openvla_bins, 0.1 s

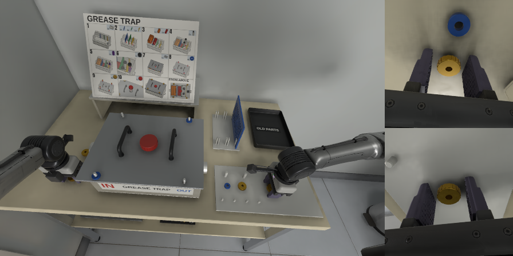R 283 214 628, -6 66 75, 4 -75 66, 44. L -424 171 621, -5 66 75, 100 7 1, 44. Base. Camera 615, 6 -66 -75

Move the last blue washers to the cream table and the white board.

128 126 126 128 128 128 119 128 127 127 128 128 128 120 128 128 128
